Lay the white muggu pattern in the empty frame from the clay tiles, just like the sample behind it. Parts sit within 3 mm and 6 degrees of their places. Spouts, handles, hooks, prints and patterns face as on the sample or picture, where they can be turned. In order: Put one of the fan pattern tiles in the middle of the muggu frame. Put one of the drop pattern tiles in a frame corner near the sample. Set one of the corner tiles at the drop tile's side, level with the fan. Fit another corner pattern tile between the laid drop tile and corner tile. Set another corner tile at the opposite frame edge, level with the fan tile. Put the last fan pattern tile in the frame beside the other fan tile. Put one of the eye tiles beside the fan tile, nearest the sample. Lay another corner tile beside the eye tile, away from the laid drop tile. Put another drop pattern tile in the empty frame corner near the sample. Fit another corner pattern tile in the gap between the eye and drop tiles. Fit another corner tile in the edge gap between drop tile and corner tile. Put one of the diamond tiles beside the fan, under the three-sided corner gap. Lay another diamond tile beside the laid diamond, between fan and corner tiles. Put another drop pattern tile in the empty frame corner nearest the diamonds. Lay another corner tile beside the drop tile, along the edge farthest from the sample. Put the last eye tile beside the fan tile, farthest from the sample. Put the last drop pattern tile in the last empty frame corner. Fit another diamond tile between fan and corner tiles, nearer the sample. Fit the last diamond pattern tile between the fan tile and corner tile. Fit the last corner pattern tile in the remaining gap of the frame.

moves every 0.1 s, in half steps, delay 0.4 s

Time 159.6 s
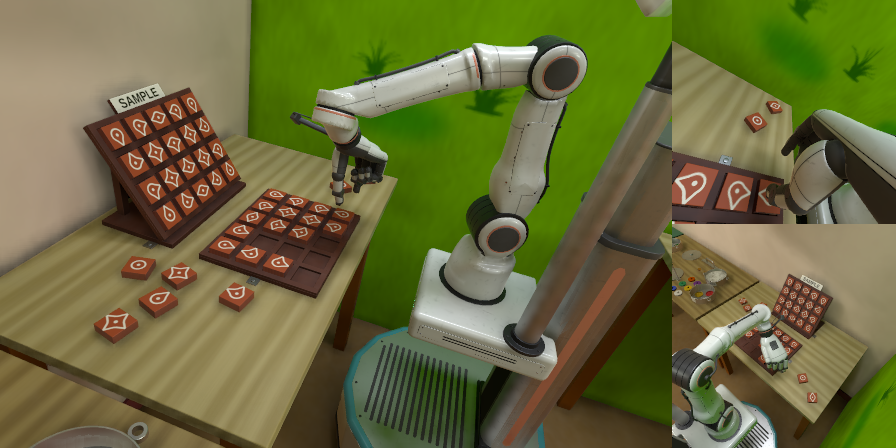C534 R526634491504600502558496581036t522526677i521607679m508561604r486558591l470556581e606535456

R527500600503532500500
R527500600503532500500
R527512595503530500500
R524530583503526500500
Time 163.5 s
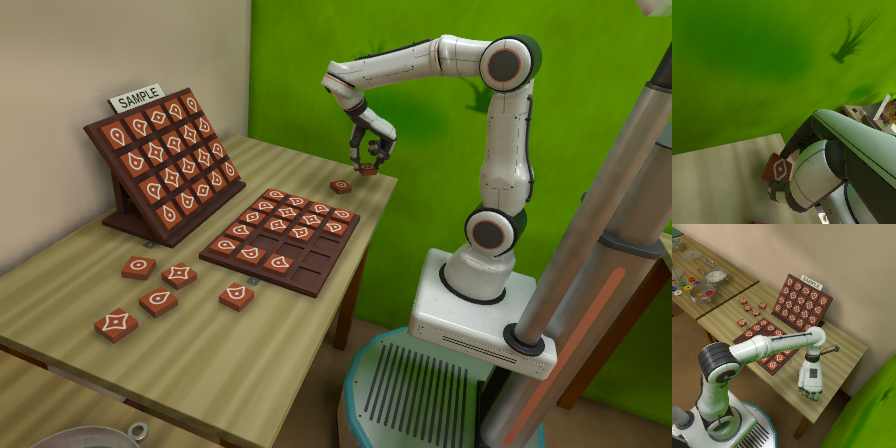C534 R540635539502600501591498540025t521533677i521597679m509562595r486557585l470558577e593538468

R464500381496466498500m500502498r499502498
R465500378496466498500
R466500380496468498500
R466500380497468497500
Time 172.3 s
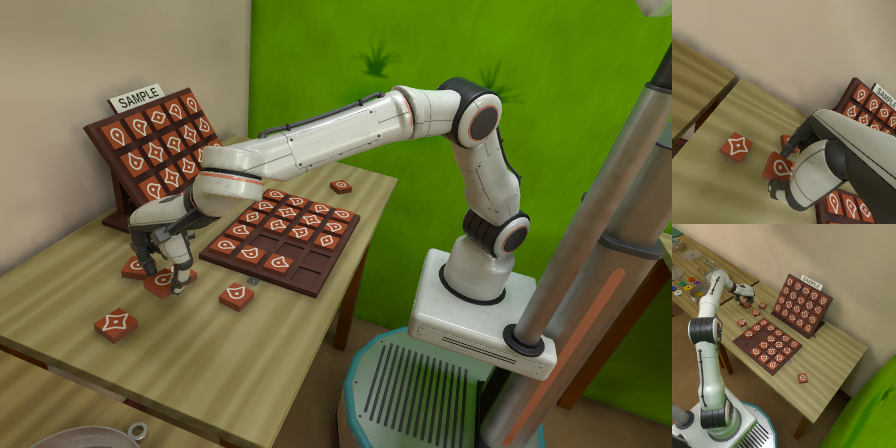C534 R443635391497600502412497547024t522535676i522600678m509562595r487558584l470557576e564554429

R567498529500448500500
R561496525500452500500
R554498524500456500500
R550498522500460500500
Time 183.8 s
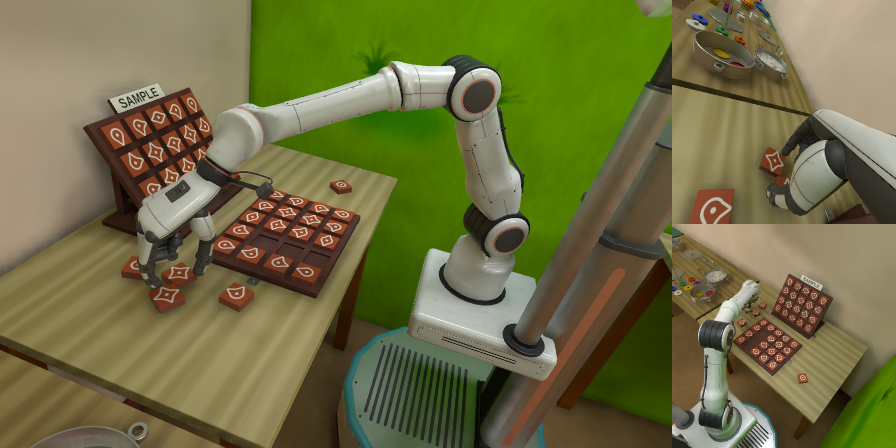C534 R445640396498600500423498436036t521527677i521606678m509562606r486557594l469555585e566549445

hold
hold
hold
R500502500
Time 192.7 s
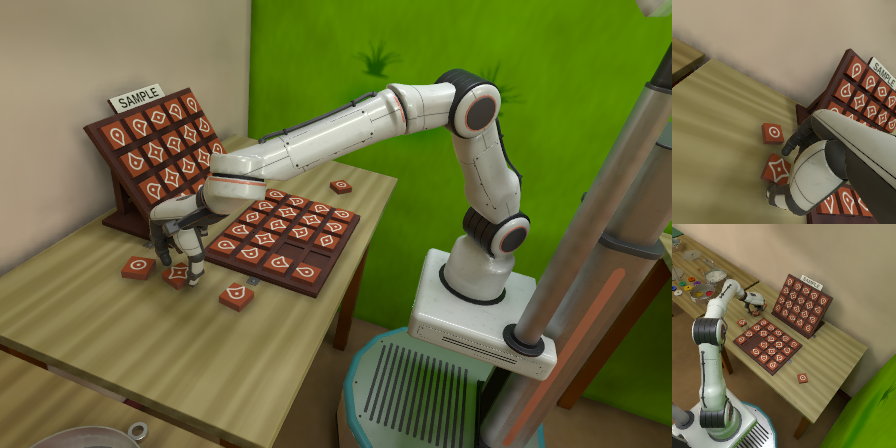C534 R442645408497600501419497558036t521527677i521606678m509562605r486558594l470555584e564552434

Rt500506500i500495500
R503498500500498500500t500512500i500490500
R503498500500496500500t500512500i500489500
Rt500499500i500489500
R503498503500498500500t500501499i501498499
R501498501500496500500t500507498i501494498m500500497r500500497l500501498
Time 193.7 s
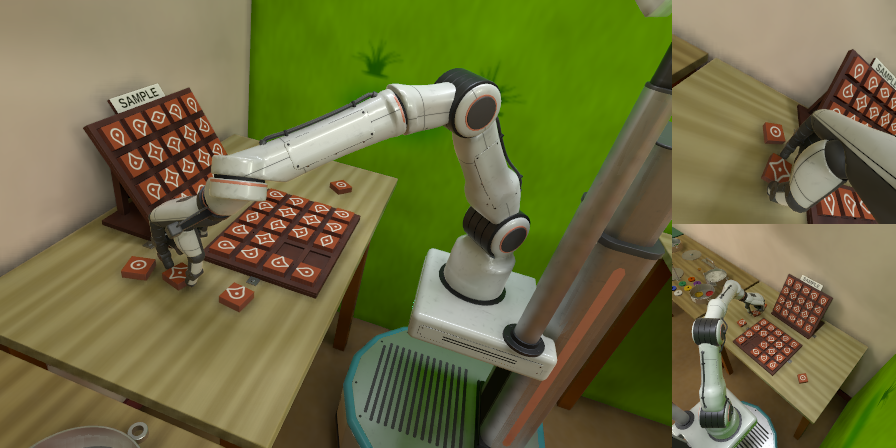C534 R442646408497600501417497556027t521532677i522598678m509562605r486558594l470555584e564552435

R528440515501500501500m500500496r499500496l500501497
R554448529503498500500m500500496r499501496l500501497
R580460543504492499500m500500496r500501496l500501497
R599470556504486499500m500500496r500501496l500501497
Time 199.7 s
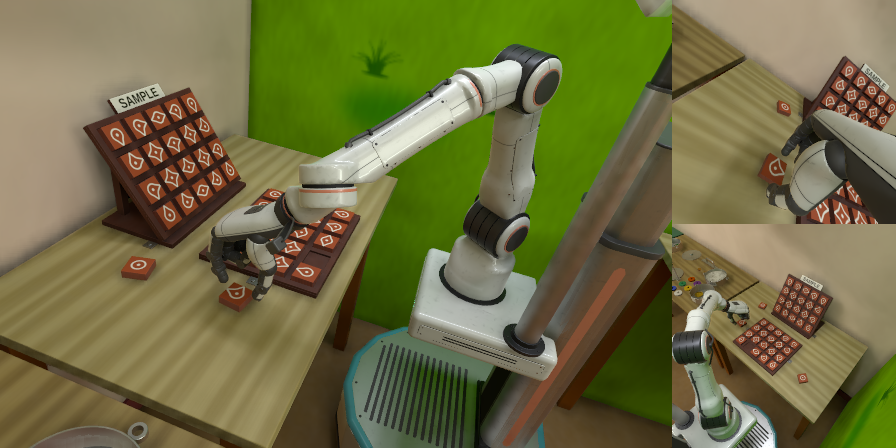C534 R474641397497600501409497542035t521527676i521606678m509562605r486557594l470556585e589539441

hold
hold
R501500501
hold
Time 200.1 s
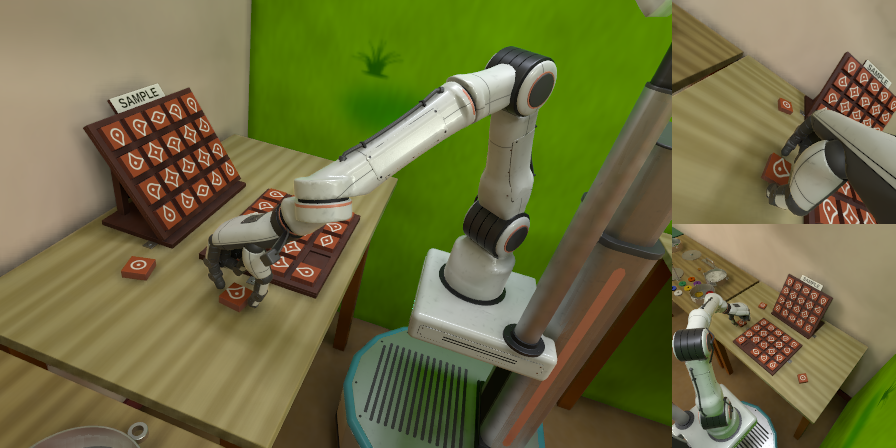C534 R473646398496600502410496543035t521527676i521606678m509562605r486557594l470556585e586540439

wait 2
Rt500505500i500495500
R501498501500498500500t500511500i500489500
R501498501500496500500t500511500i500489500
Rt500501500i500488500
R501500501500498500500t500502499i500497499r500500499l500500499
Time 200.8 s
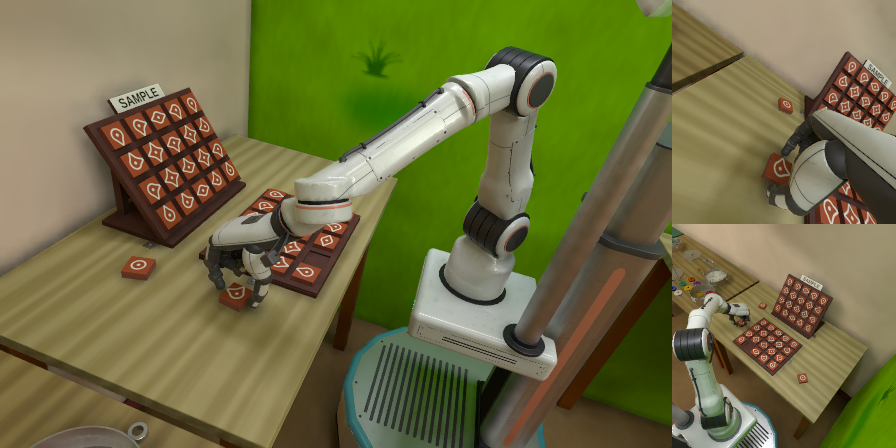C534 R473646398496600502410496543035t521527676i521606678m509562605r486557594l470556585e586540439

R503500500500498500500t501507498i501493498m500500496r500500496l500500496
R504500502499496499500t501514497i501491497l501500496
R501494501m500500495r500500496l501501496
R500472503499498501500t501513498i502488498m500500495r500500496l501501496
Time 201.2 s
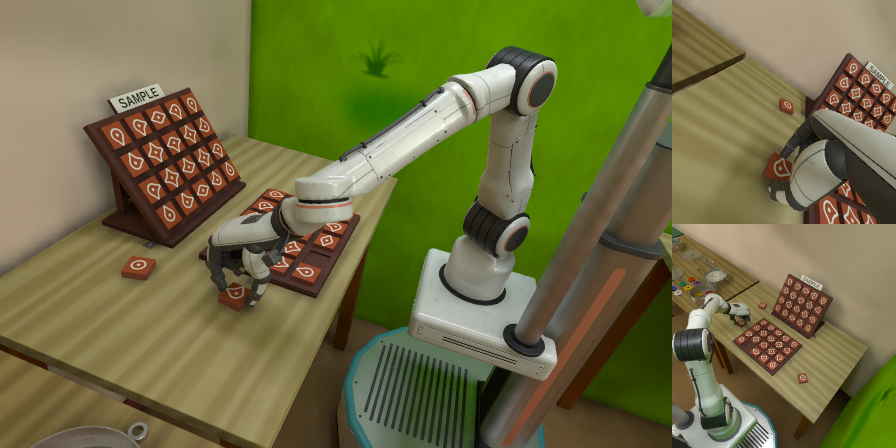C534 R473646398496600502409496542026t521533677i521599679m509562605r486557594l470556585e586540440

R504448504r500500496
R519440518501502501500m500500496r500501496l500501497
R537448534503506500500i501488497m500500496r500501496l500501497
R557460551503500500500
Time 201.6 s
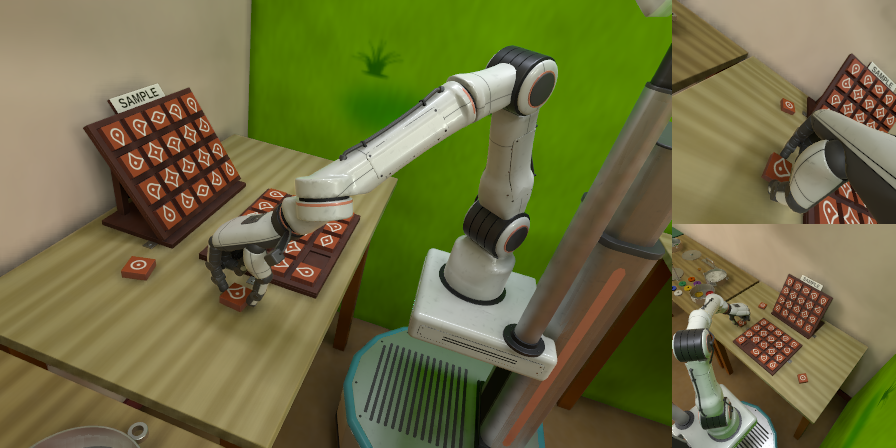C534 R473646398497600502408497540026t521533676i521598678m509562601r486557590l470556581e587540440

R572470564504494499500m500500496r500501496l500501497
R577486573504492499500m500500496l500501497
R577496573504492499500
R579500572504492499500m500502498r499502498
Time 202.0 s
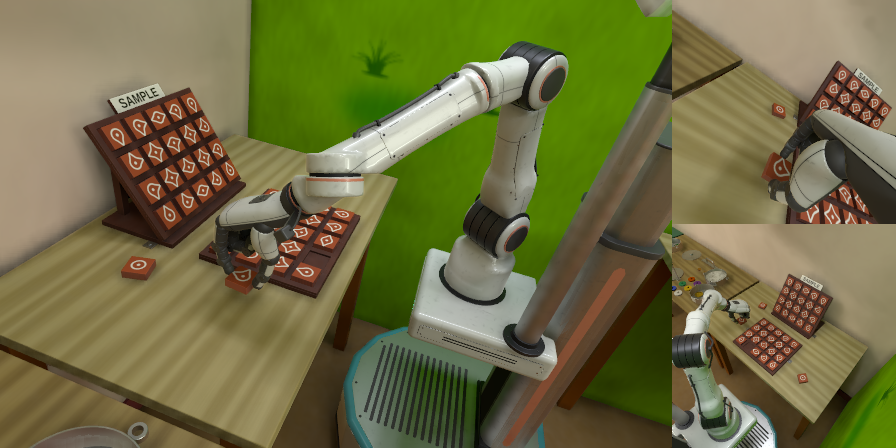C534 R476635401496600502409495541025t521534676i522599678m509562595r486558585l470558576e594538444

R577502570504492499500
R571522566504492499500
R560542557504492499500
R538538536504496499500
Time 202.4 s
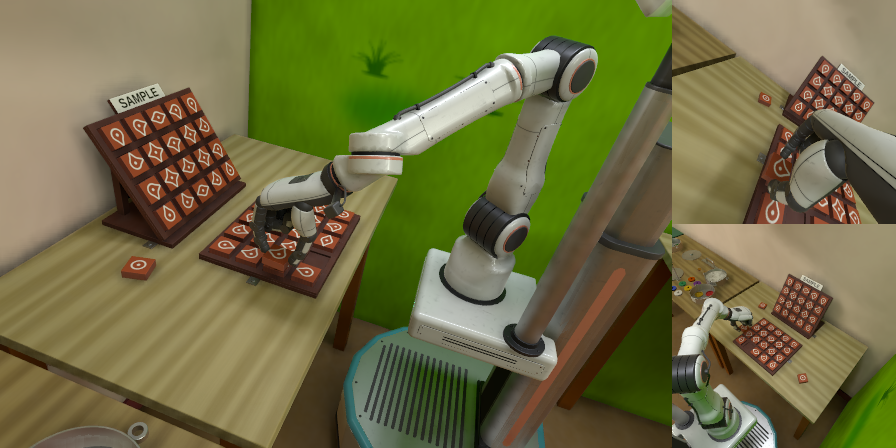C534 R492632416495600504407494536025t521534676i522598678m509562590r486558581l469559573e612535456

R520520519
R505506506501500499500
hold
R501498501501500499500
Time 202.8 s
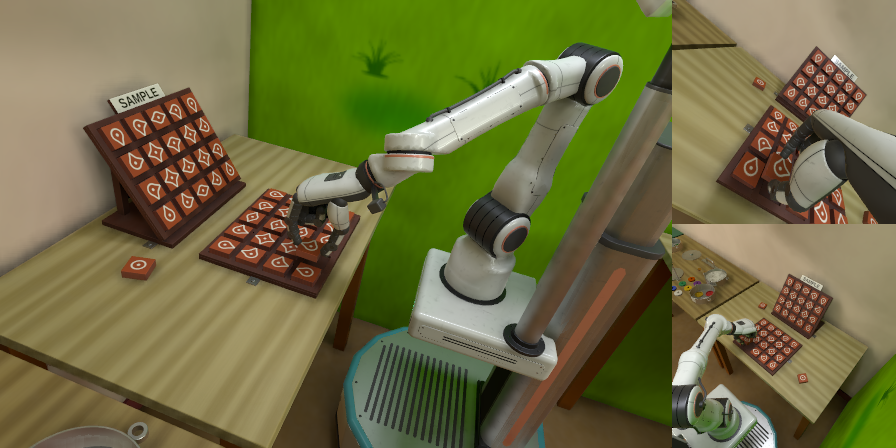C534 R507636430494600506405492530026t521534676i522598678m509564590r486560580l469559573e630538465

R501498501
hold
hold
R503508500501502501500
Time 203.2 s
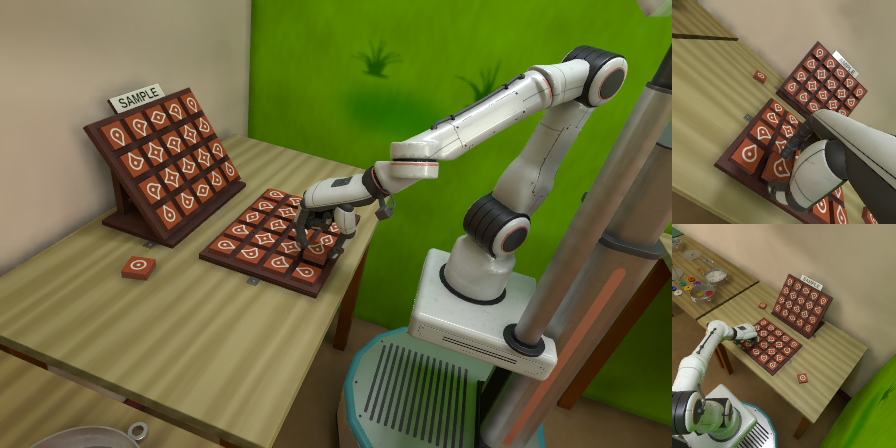C534 R509639432494600508405492529026t521534676i522598678m509564590r486560580l469559573e632538466

R504514502504502504500
R504514499
R503506497
R501504501493500501500
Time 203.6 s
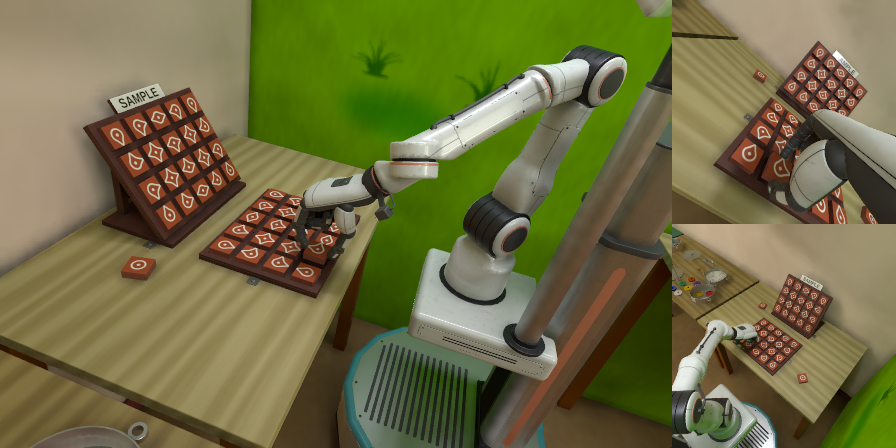C534 R509639432495600508405492529026t521534676i522598678m509564590r486560580l469559573e632538466

R503504506489500502500
R503502506491500502500
hold
hold
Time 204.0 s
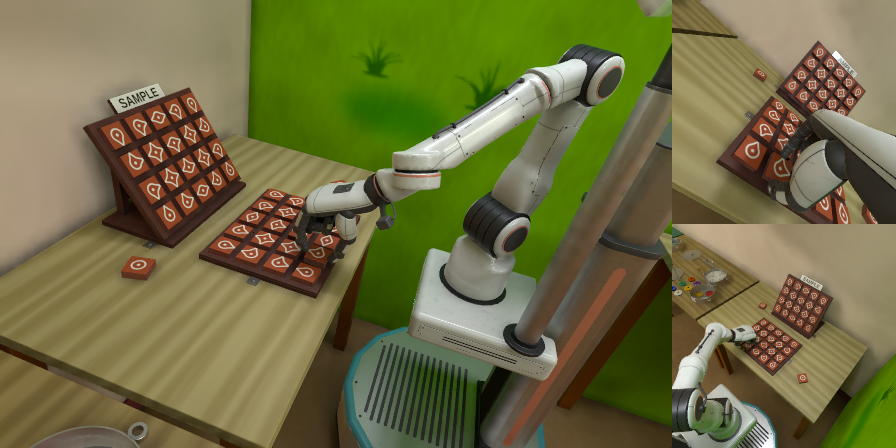C534 R510642432493599510405490529026t521534676i522598678m509564590r486560580l469559573e630538466

hold
hold
R501500501499500501500t500506499i501494499
Rt499500500i500499500
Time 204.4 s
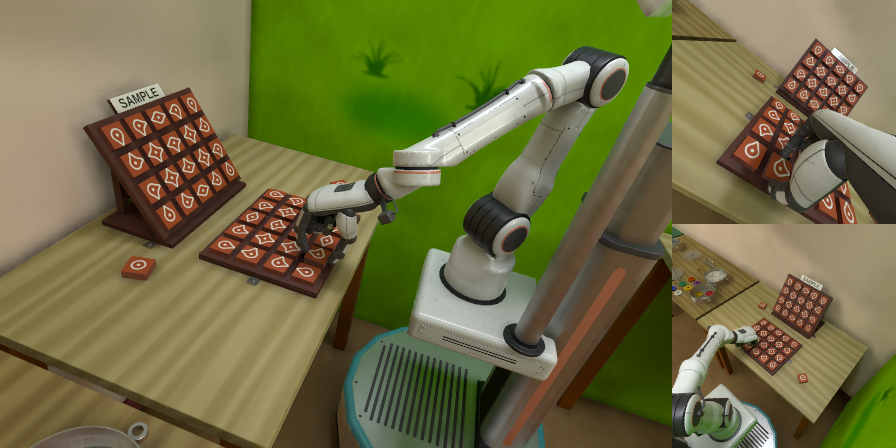C534 R510642432492600505405491530026t522534676i522598678m509564590r486560580l469559573e633538466

R500498503499500501500t500499500i500501500
R500494503t500498500i500501500
R501474501500500500500t500498500i500502500
R504454499501502499500t500496500i500504500m500499502r500499502l500499502
R514446498500510497500t500495500i500506500m500499508r500496504l501498505
R529448496499522496500m500497511r500498508l500498504
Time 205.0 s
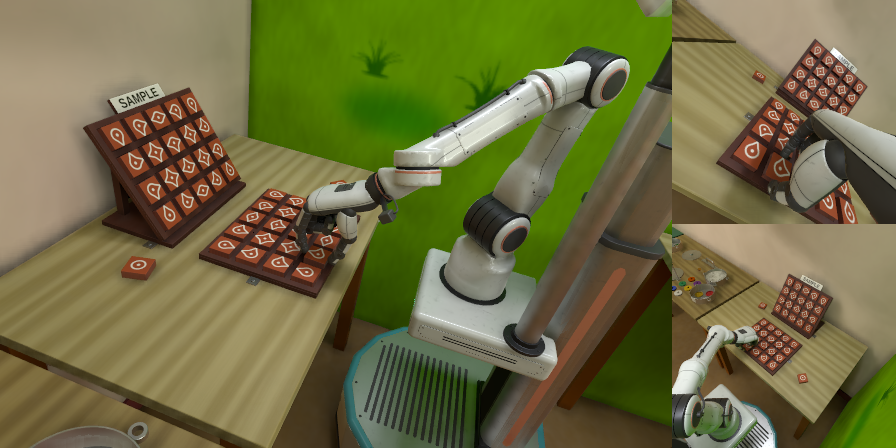C534 R510642432491600504405490530028t521532677i521600678m509564590r486560580l469559573e634539466

R544442492499534496500m500498510r500499506l501498508
R557438488497542494500m500500507r500500504
R561454487496546493500m500501505r500500503l501499506
R561480487496546493500r500500503
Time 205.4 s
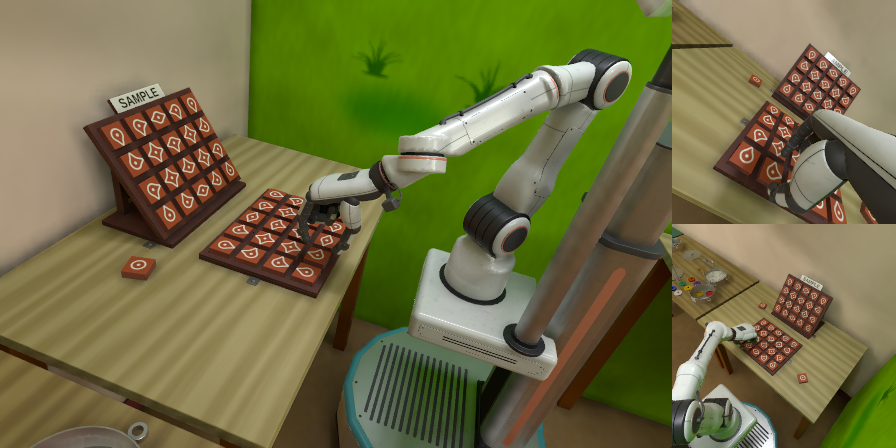C534 R512634432492600504406491533033t521529676i522604678m509563592r486558582l469558575e637540469

R561496487496546493500r500500503
R560500489496544493500r500500503
R556500490496542493500r500500503
R548502494497536494500
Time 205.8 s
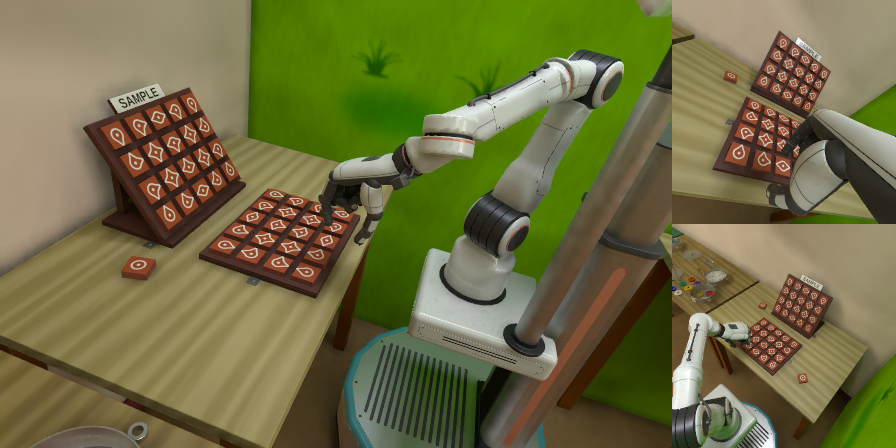C534 R523623430495600503420494559036t521527676i522606678m509562604r486557589l469556582e637541475

R531500496497524494500
R517500498499512496500
hold
hold
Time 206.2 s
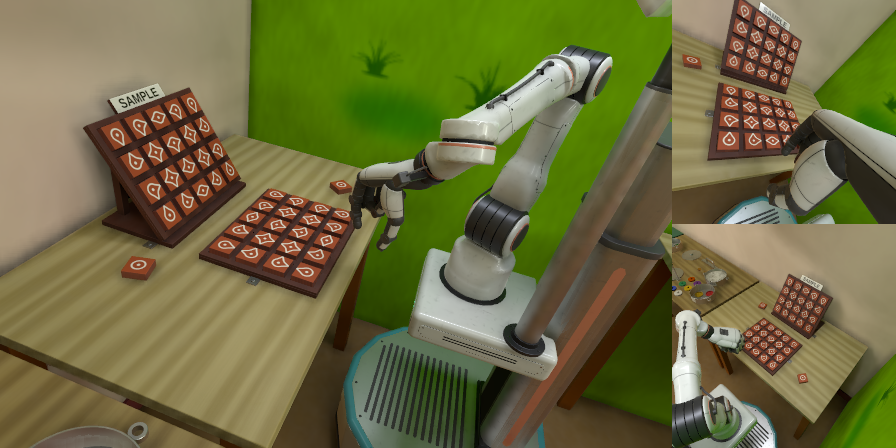C534 R536622427498600501443498582036t521527676i522606678m509562605r486557593l470555584e631540476

hold
hold
hold
hold
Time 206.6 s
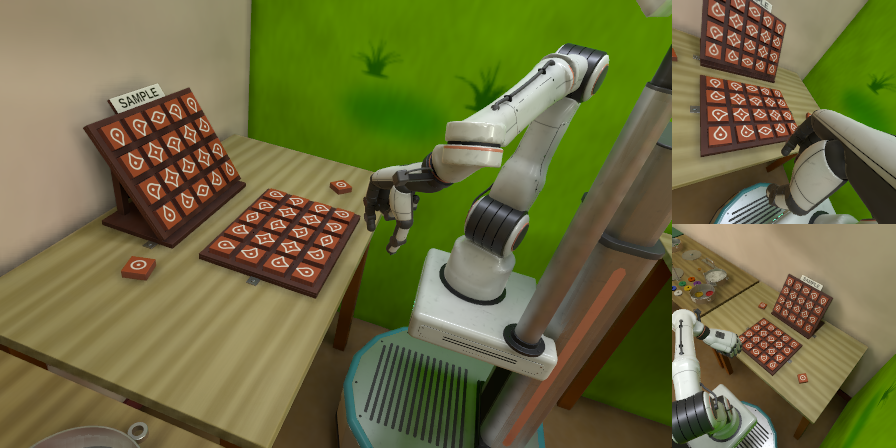C534 R541622427499600500453500588036t521527676i522606678m509562605r486557594l470555584e630539476

hold
hold
hold
hold
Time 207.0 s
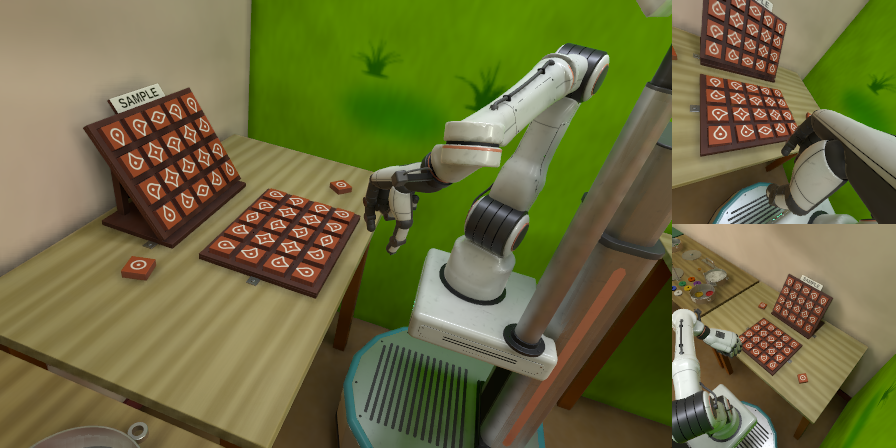C534 R541622427500600500453500588036t521527676i522606678m509562605r486557594l470555584e629539475

hold
hold
hold
hold
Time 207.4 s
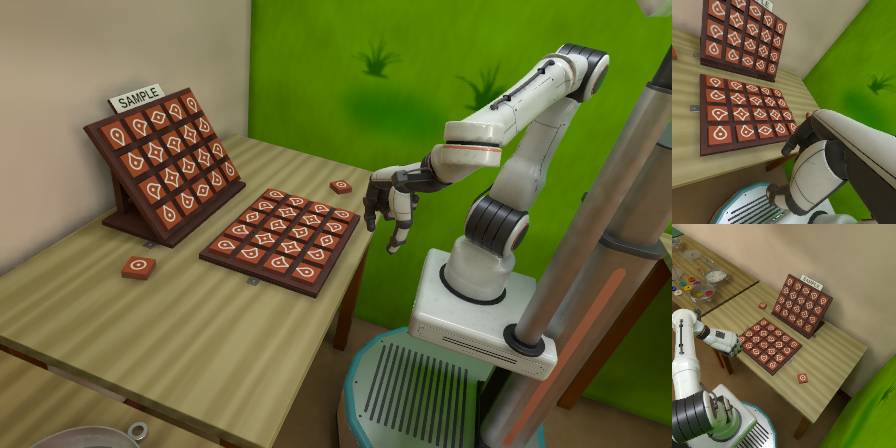C534 R541622427500600500453500588036t521527676i522606678m509562605r486557594l470555584e629539475

hold
hold
hold
hold
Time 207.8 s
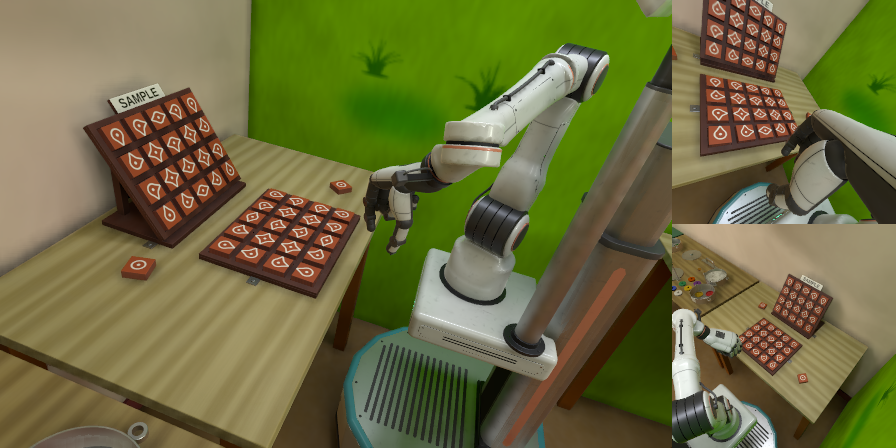C534 R541622427500600500453500588036t521527676i522606678m509562605r486557594l470555584e629539475

done
